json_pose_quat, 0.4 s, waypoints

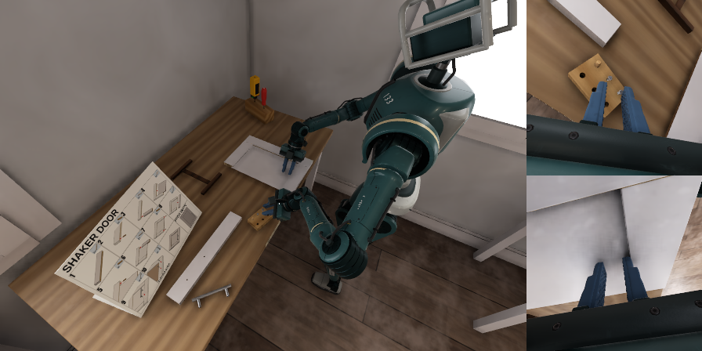R 408 55 829, 1 42 -91, -100 1 0, 23. L 377 328 877, 66 7 -75, 37 -90 24, 21. Base. Camera 137 825 1719, 30 -58 -75, -88 -48 2
{"right": {"position": [0.408, 0.055, 0.829], "rotation": [0.154, -0.687, 0.694, 0.150], "gripper": 0.023}, "left": {"position": [0.377, 0.328, 0.877], "rotation": [0.048, 0.908, 0.223, 0.353], "gripper": 0.021}, "base": [0.000, 0.000, 0.000]}

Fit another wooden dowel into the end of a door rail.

{"right": {"position": [0.368, 0.050, 0.829], "gripper": 0.024}, "left": {"position": [0.385, 0.361, 0.888], "rotation": [-0.005, 0.868, 0.038, 0.495]}}
